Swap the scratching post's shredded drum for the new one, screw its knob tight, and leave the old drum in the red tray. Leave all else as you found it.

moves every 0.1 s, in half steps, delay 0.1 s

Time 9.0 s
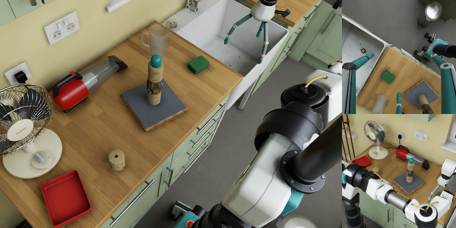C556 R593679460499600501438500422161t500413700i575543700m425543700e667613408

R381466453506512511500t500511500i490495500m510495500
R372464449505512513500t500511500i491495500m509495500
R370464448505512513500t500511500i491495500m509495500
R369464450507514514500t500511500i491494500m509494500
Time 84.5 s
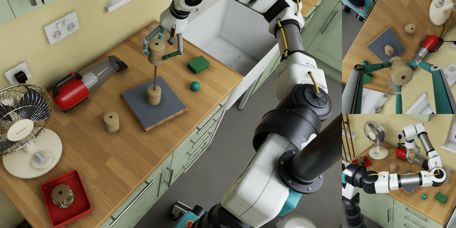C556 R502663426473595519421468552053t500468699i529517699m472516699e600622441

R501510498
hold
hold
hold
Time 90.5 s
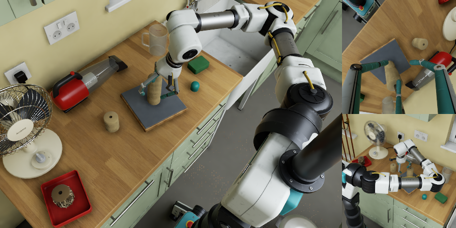C556 R498698409470594515415467541072t500458700i537521699m464521700e596635441

R374556448501472503500
R383552452501472503500
R392548456501476503500
R406544461501482503500
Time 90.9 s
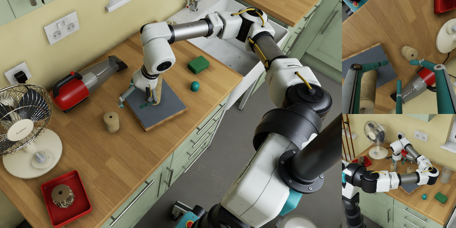C556 R478707401468594510410466528072t500458700i537521699m464521700e577640439

R419540466e432518479
R436534472
R453524478
R472514485
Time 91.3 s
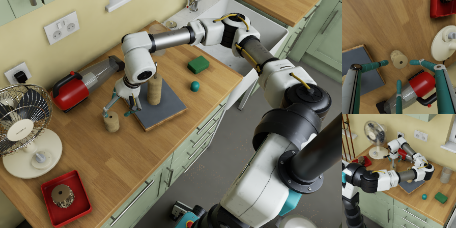C556 R464714396466594508409466521072t500458700i537521699m464521700e565644435

R486506491
hold
hold
hold
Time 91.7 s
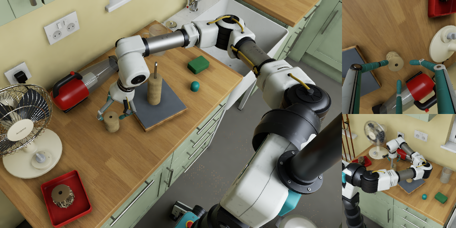C556 R461716394466594508409465521072t500458700i537521699m464521700e561644434

R499522497
R496546498
R496572498
R496578498
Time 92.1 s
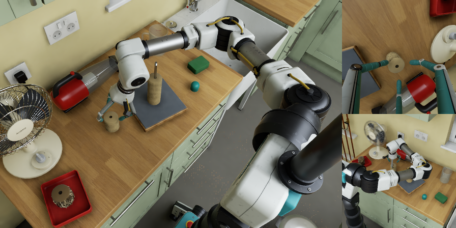C556 R460720394466594508409465521072t500458700i537521699m464521700e561646434

R499570497
R502554496
R501534498
hold
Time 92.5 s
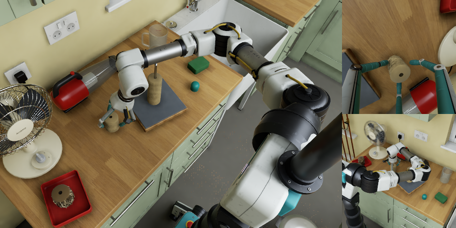C556 R460731394466594508409465521072t500458700i537521699m464521700e561651432

hold
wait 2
Rt500503500i498499500m503498500
Rt500509500i493496500m507495500
Rt500512500i490494500m511494500
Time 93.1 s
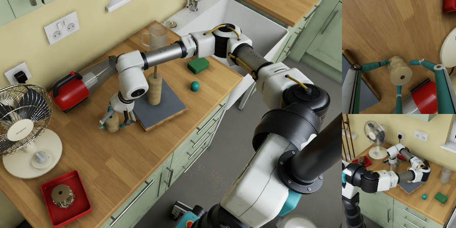C556 R460732395466594508409465521071t500458700i536521699m464521700e561652432

Rt500512500i490494500m511494500
Rt500501499i500499500m502499499
Rt500505498i494496498m508494497
Rt500510497i486492496m514490495
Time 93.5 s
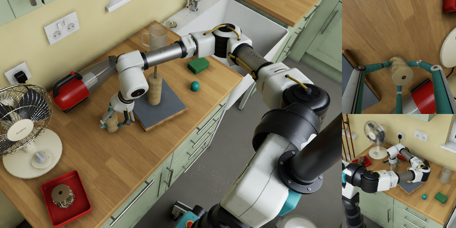C556 R460732395466594508409465521056t500467700i530518700m471518701e561652432

Rt500515497i482491495m518488495
R502492496
R502472496
R502442496i484491496
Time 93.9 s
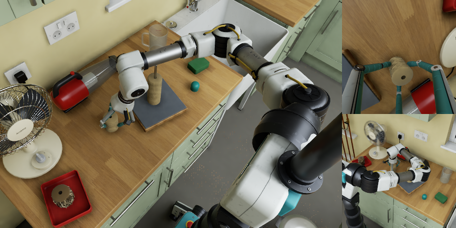C556 R460732395466594508409465521053t500467699i529517699m472516699e561652432

R506406501
R511380505500504500500
R517366510500512500500
R522360510499522497500
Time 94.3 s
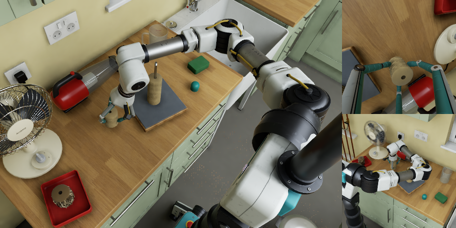C556 R461721395466594508409465522053t500467699i529517699m472516699e562647434

R525356514499526497500
R526352514499528497500
R527350517499528497500
R531348519499528497500
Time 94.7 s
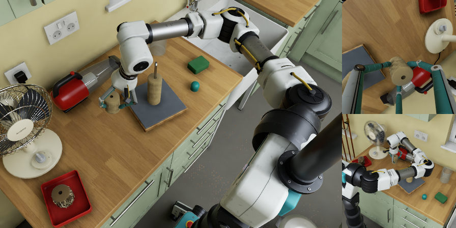C556 R464700398467594511412466533053t500467699i529517699m472516699e563636436

R537352524499532497500
R547358531499532497500
R566374544501526498500
R583392559501516498500
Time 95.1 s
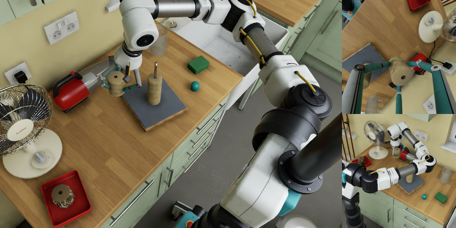C556 R470677402471594516418467547053t500467699i529517699m472516699e565625436

R601420571
R610444580
R609468579
R600484573
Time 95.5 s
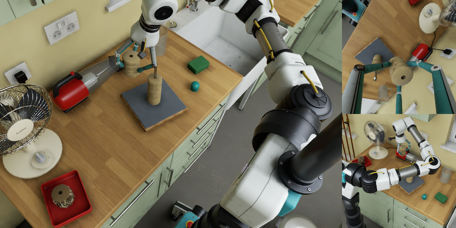C556 R483663413472594518421467552053t500467699i529517699m472516699e578620440

R583494559
R565498546
R547504531
R532510522
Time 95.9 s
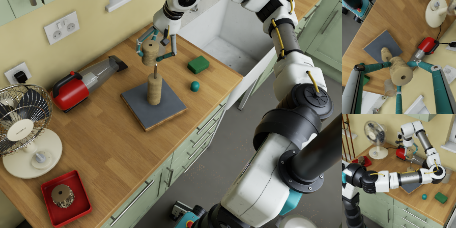C556 R498662423472594518421467552053t500467699i529517699m472516699e595621441

R521518512
R513522506
R506518501i483492496m517488495
hold
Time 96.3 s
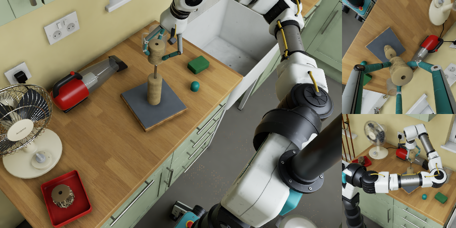C556 R502664427472594518421467552053t500467699i529517699m472516699e601623441

hold
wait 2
R500498496
R500500496
R498502495498500499500
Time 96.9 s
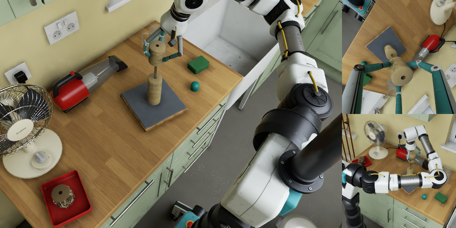C556 R502666427473594518421467552053t500467699i528517699m471516699e602624441

R501506494
R500508496
R500512496
R500512496
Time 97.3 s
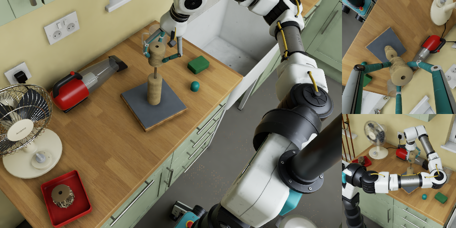C556 R502667427473595517421468552053t500467699i528517699m471516699e602624441

hold
Ri485491496m518490495
hold
hold
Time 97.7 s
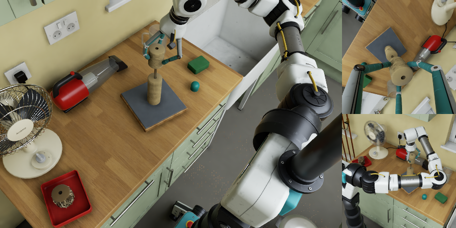C556 R502669427473595517421468552053t500467699i528517699m471516699e602625441

R502520496
R502544496
R502570496
R500584496
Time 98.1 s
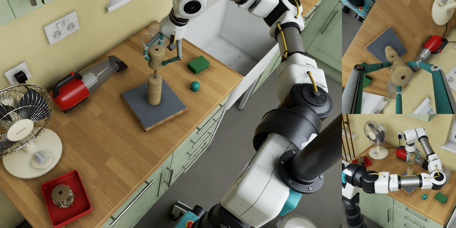C556 R502671427473595517421468552053t500467699i529517699m472516699e602626441

R500580496
R500568496e519518498
R502552496
R502536496
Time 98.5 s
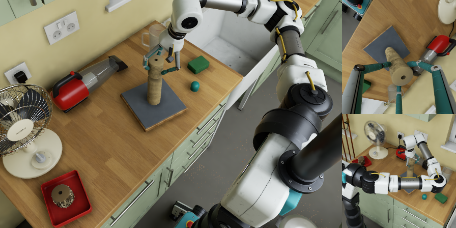C556 R502684427473595517421468552053t500467699i529517699m472516699e604630441

R502522496
hold
Ri484491496m517488496
hold
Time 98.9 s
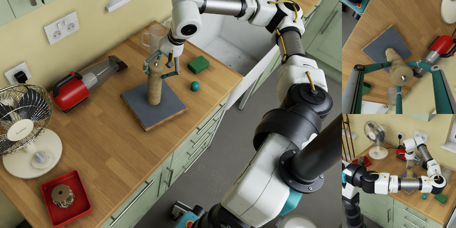C556 R502688427473595517421468552053t500468699i529517699m472517699e605631441

hold
Rt500509499i487493498m513490497
Rt500493502i504502503m497500503
Rt500469505i530517506m478512505
Rt500451503i543524502m453527502
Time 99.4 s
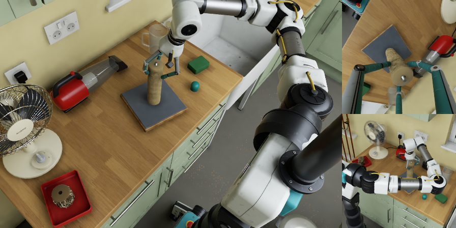C556 R502689427473595517421468552059t500464701i531518701m469517701e605631441

Rt500448498i546526497m451529497
hold
Rt500486497i513507497
R500498496
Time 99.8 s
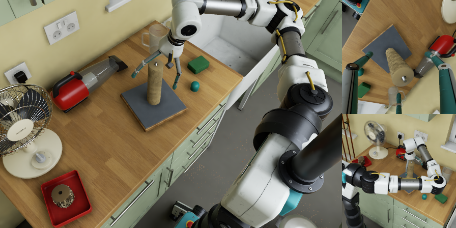C556 R502689427473595517421468552175t500406700i581547700m418547700e605631441

hold
R510496487t500505500i496498500m505498500
R532494475t500511500i491495500m510495500
R560490457t500510500i491495500m510495500
R589486438t500510499i491495499m509495499
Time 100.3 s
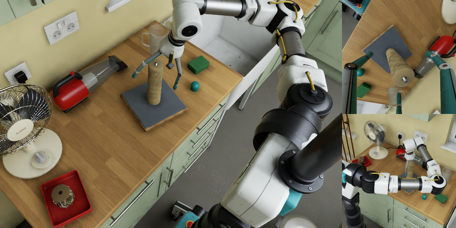C556 R503689426473595517421468552167t500410700i578545700m422545700e606631441

R611490433t500510499i491495499m509495499
R626498437t500511500i491495500m509494500
R625514468496506494500t500512500i490494500m511494500
R607534512489514486500t500512500i489494500m511493500
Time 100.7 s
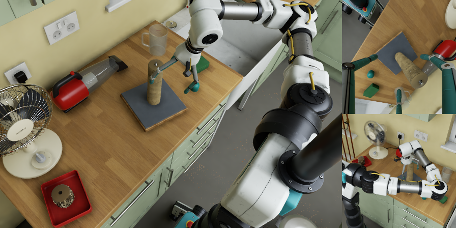C556 R518688417472595517421467552139t500424699i566538699m435538699e619630438

R584552557483522479500t500511500i490494500m510494500
R564566590480526477500t500512500i490494500m511494500
R555574609480526477500t500512500i489494500m511494500
R552576615480526477500t500512500i490494500m511494500
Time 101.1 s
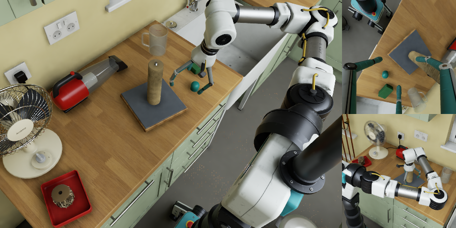C556 R534695422482597513424477561108t500440700i553530700m448530699e632630434

R553578613482526478500t500512500i490494500m510494500
R548580606482526478500t500512494i490494496m510494492
R541588592486520482500t500512483i490494487m510494482
R535602576493514488500t500508484i493496486m506497486
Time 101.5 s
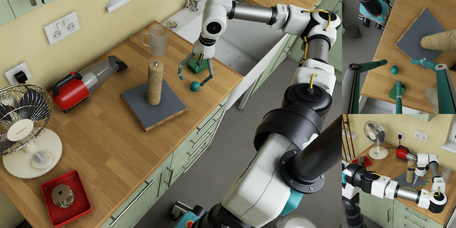C556 R542707439494600503432494573075t500457698i539523699m463522698e635632433

R528608557t500504487i496498487m503498487
R521604541t500502495i498499494m501500498
R514588526t500504499i495497500m505497498e497510501
R508568515t500501496i499499495m501499496
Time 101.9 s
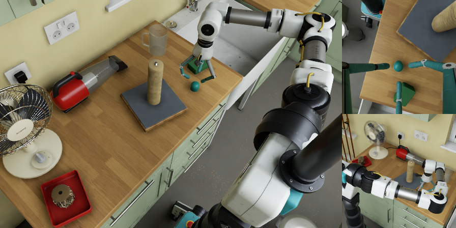C556 R548723450500600499436501577057t500466680i531518682m470517680e634635433

R506544507t500502499i497498498m503498498
Rt500505498i494497497m505497498
R501508498t500499498i501501496m498501498
hold
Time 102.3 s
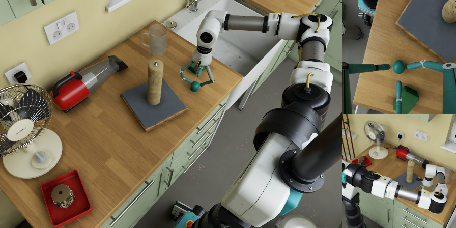C556 R549732452500600500436500577048t500469678i526515680m474515678e633636433

hold
hold
R502518496
R502538496
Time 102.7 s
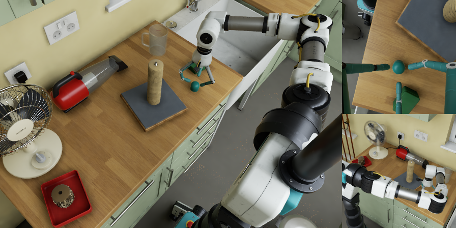C556 R549733452500600500436500577054t500467675i529517675m471517676e633636433

R502556496
R502560496
R502554496
R502542496
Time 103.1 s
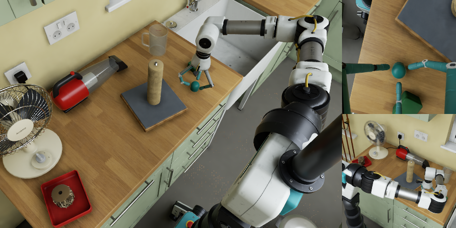C556 R549740452500600500436500577054t500467675i529517675m471517676e631638434

hold
R499512497
hold
hold
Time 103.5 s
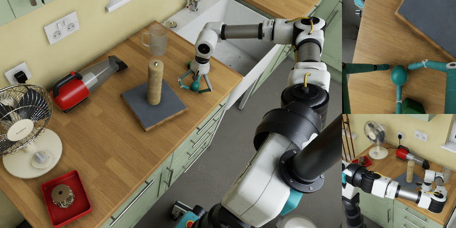C556 R549746452500600500436500577054t500467675i529517675m471517676e630640434

hold
hold
Rt500506492i495497492m505497492
Rt500511492i490494492m510494492
Rt500511494i490494494m510494494
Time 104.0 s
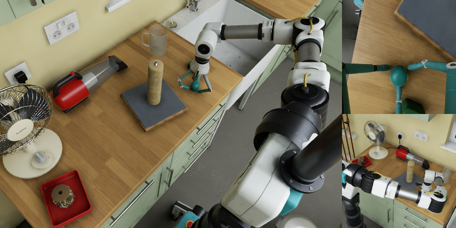C556 R549746452500600500436500577046t500471670i525515671m474515671e630640434

hold
Rt500502498i497499498m503498498
Rt500506496i493496495m508496495
Rt500510494i489493493m512493493
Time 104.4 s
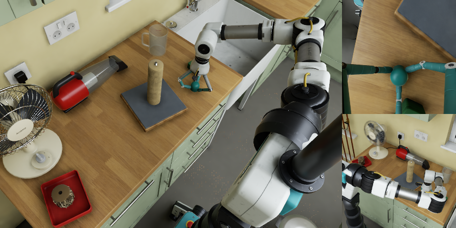C556 R549746452500600500436500577036t500476668i521512668m478512668e630640434

Ri488493494m513493493
R502484496m512493494
R500462496
R497430496
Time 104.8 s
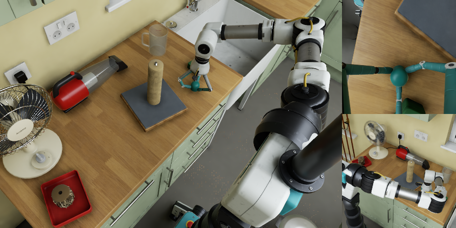C556 R549745452500600500436500577035t500477666i521512667m479512667e630640434

R492398494
R486382491500492500500
R484384488500480500500
R479386484498468499500
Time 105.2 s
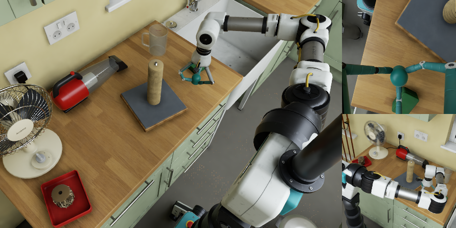C556 R548731452500600500435499576035t500477666i521512667m479512667e632637433

R475380484498462499500
R469368481500460500500
R468360478500458500500
R466360478501458498500e472472513
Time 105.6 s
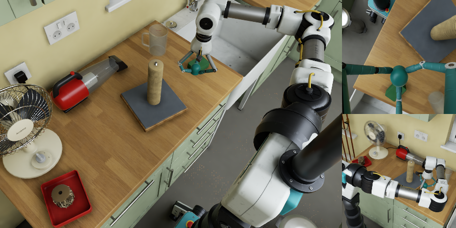C556 R544713450499600500421500562035t500477666i521512667m479512667e632634434

R463364476501456498500e465474514
R452372471501456498500
R439384465498460499500
R424400456500470500500
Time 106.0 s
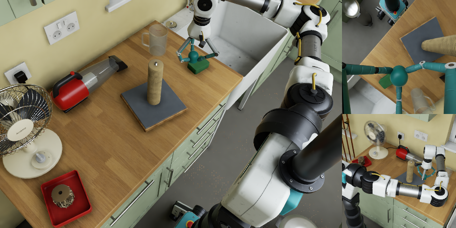C556 R538692446500600500409500542035t500477666i521512667m479512667e626630436

R406418447
R392440439
R384460432
R387478434
